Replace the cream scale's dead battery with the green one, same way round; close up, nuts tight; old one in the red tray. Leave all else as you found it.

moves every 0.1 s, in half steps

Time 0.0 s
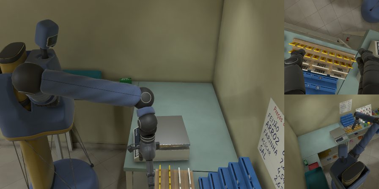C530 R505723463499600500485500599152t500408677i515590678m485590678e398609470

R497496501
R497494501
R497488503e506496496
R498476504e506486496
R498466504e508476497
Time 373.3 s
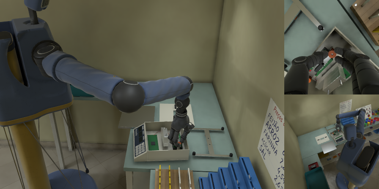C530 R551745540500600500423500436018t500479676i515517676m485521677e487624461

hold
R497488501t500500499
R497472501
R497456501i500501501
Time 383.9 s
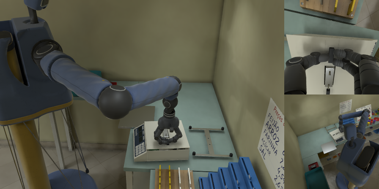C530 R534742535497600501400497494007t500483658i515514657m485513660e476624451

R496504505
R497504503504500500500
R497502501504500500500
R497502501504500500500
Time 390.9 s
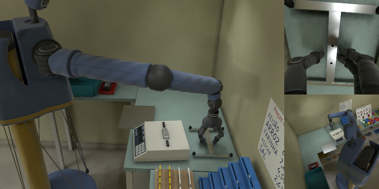C530 R599760560500600500400500507039t500468676i515530678m485530678e516627505

hold
Rt500504500m500496500
Rt500504500i500495500m500496500
Rt500504500m500496500
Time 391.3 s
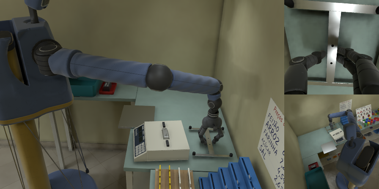C530 R599760560500600500400500507030t500473676i515525678m485525678e516627505

Rt500504500i500495500m500496500
Rt500504500i500500501m500496500
Rt500500501i500499500m500501500
Rt500505498i500496498m500497499
Rt500510496i500491496m500493497
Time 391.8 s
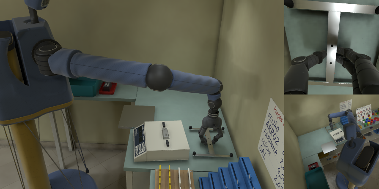C530 R599760560500600500400500507025t500476677i515523678m485523678e516627505

Rt500514494i500489496m500490496
Rt500512495m500490497
R497486501t500512496e505494509
R497468501
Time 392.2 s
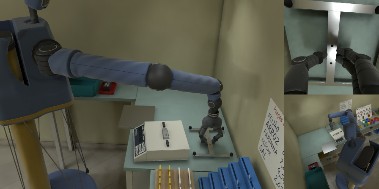C530 R599759560500600500400500507023t500477676i515522678m485522677e516626506

R496442500
R491418500
R480402500
R465394500500498500500
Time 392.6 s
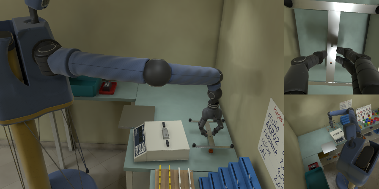C530 R597743560501600500400501507023t500477676i515522678m485522678e514619501

R444402499e475458458
R424418499499496502500
R407440498499496502500
R396460498499496502500
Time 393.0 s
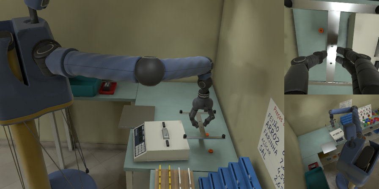C530 R581727559501600500400501504023t500477676i515522678m485522678e506611488

R390478498499496502500
R385490498501494503500e458506440
R383496497e462508448
R383498497499496502500e463514451
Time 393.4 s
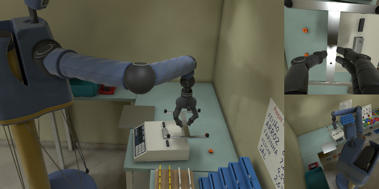C530 R557726558501600500400501501023t500477676i515522678m485522678e497612474

R385498498499496502500e462514453
R390500498501496503500
R399498497500496504500
R411498498499496502500
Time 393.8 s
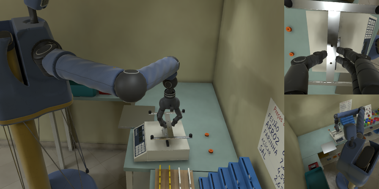C530 R535726557501600500400501498023t500477676i515522678m485522678e489615464

R430506500499496502500
R450522500
R471530501
R487528501
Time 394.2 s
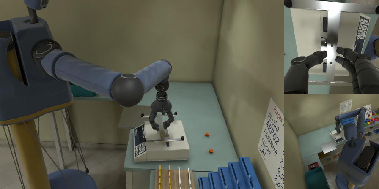C530 R526731557501600500400501496023t500477676i515522678m485522678e486618461

R496518500e500502500
hold
hold
hold
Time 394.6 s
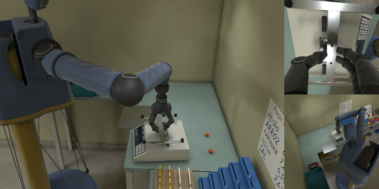C530 R526733556500600500400500496023t500477676i515522678m485522678e487618461

hold
R508498501502500501500
R519498502
R523498501502498501500
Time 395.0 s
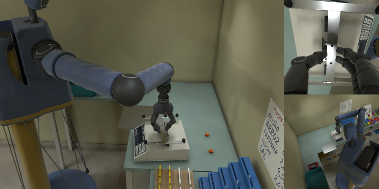C530 R529733557500600501400500496023t500477676i515522678m485522678e487618462

R523498501502500501500
R517498501502500501500
R509498500
R502500501
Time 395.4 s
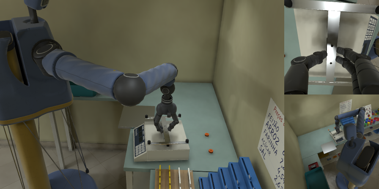C530 R533734556499600502400499496023t500477676i515522678m485522678e488618463

R499500502
R499502502
R499504502
R497508501
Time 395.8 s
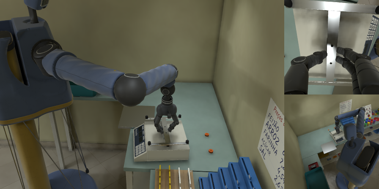C530 R533736557499600502400499496023t500477676i515522678m485522678e488618463

R497510501
R497512501
R497512501
R496508500
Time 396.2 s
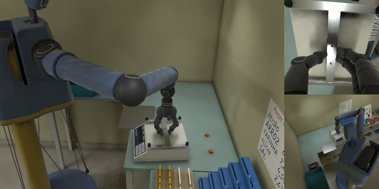C530 R533739557499600501400499496023t500477676i515522677m485522678e489619464

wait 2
Rt500509497i500492498m500492498
Rt500503499i500497499m500497499
Rt500499500i500501500m500501500
Rt500499500i500501500
R497494501i500501500m500501500
R497476501500498500500
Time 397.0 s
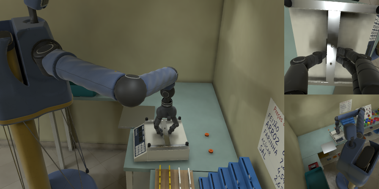C530 R533739557499600502400499496026t500475676i515524678m485524678e489619463

R502454501500494500500
R519434497500482500500e497478501
R542432490500470500500t500499500
R575454483498456499500i500501500m500501500
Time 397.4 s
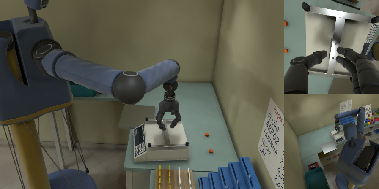C530 R538727556499600502401499483026t500475676i515524678m485524678e488616463

R603482475498444499500
R617496473499440497500e534484541
R617500473499438497500
R617506473498438495500
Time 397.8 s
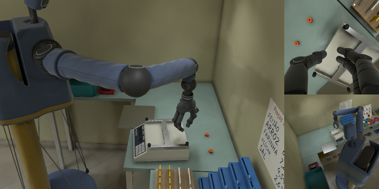C530 R562726551498600501417499444028t500474676i515525678m485525678e494612471

R611520472498442495500
R601538474499448497500
R593554477499452497500e545508561
R578560482498460495500
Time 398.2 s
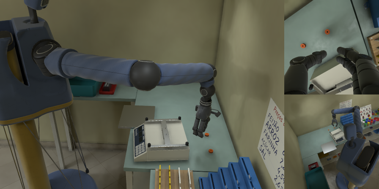C530 R584734545498600501445499416028t500474676i515525678m485525678e503612483

R563558486498466495500
R549552489500472496500
R539546491500478496500e522544529
R522542494499484497500e515544520
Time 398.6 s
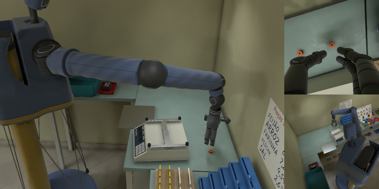C530 R596745543499600500465500406028t500474676i515525678m485525678e509617491

R508538497499488497500
R500520500
R497504501
hold
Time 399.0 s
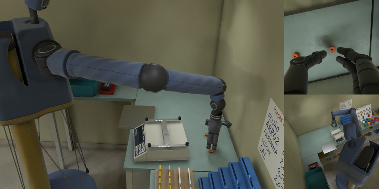C530 R598751542500600500470500405028t500474676i515525678m485525678e510620492

R497496501
R497498501
R499512502
R500528500
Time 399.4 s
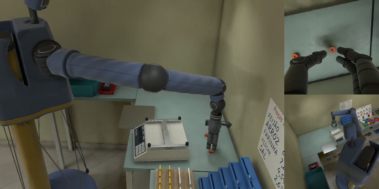C530 R598752543500600500470500405028t500474676i515525678m485525678e510621493

R498536499
R497532501
R497522501
R497516501
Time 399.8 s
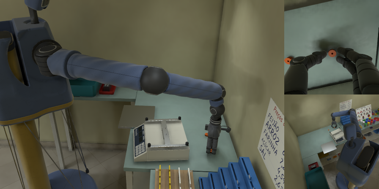C530 R598760542500600500470500405028t500474676i515525678m485525678e511625494

R497506501
hold
hold
Rt500503500i500496500m500496500
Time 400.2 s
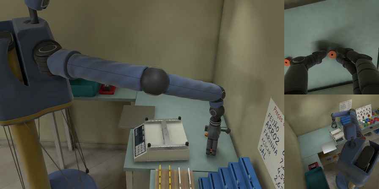C530 R598761542500600500470500405028t500474676i515525678m485525678e511625495

Rt500504500
Rt500504500i500496500m500496500
Rt500504500i500496500m500496500
Rt500504500i500496500m500496500
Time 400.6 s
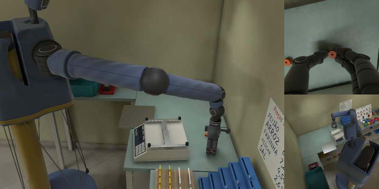C530 R598761542500600500470500405018t500479676i515520678m485520678e511625495

Ri500498499m500498499
Rt500506497i500496498m500495498
Rt500508496i500495498m500493497
R497494501500498500500
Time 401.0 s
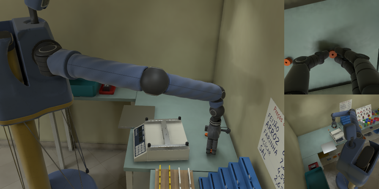C530 R598761542500600500470500405014t500482675i515518677m485519677e511625495

R497478501t500505499m500494499
R495458502500496500500
R490432502500494500500
R479412504500490500500
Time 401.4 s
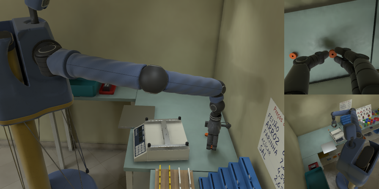C530 R597751543501600500473500404014t500481676i515517677m485518678e510622492

R454402506500482500500t500506498m500495498e479456469
R431404509499474502500t500507497i500495499m500494498
R412410512499468502500t500509496i500494498
R400422513499462502500m500493497
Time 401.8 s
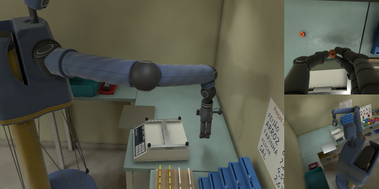C530 R582732544501600500493500400013t500482675i515517677m485518678e502613481

R391438515499458502500
R384452517499456502500t500508497i500493498
R382470516499456502500e459498454
R384480517498456504500
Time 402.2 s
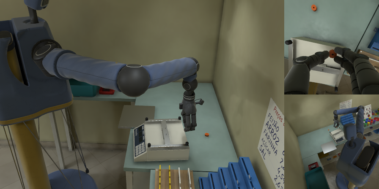C530 R559723547502600500525499403013t500482675i515517677m485518677e491611467

R392486516498458504500
R404490515500462504500
R416492511501468503500
R430492511501472503500
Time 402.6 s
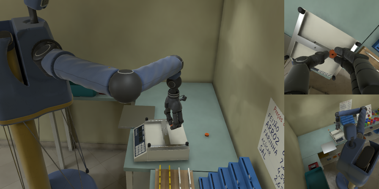C530 R540721549501600500549499413013t500482675i515517677m485518677e484613460

R444494508499476502500
R460498507499480502500
R478500506t500506498i500495498m500494498
R492500503501496503500t500505499i500496499m500496499
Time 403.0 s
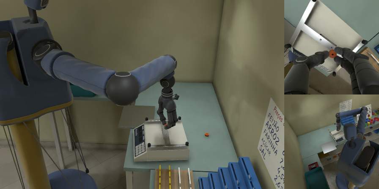C530 R533721550501600500559500419013t500482676i515517677m485518677e482614458

R497498501
Rt500505498
hold
hold
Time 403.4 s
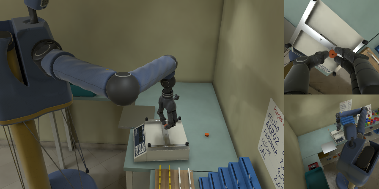C530 R533721550500600500559500419014t500481676i515517677m485518678e482614458

R497514501e500496500
R497530501e506502507
R497538501
R497536503i500496498
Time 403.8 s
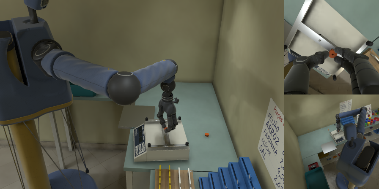C530 R533728550499600500559500419014t500481676i515517677m485518678e483614459

R497528501
R497518501
hold
R496500500
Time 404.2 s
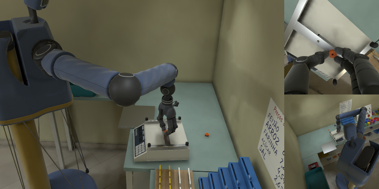C530 R533732550500600500559500419014t500481676i515517677m485518678e484616459

hold
hold
hold
R497500503
R497502503498500499500
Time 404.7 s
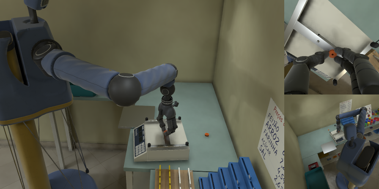C530 R533733550500600500559500419014t500481676i515517677m485518678e484616459

R497502501
R497502501
R497502501
R497502501
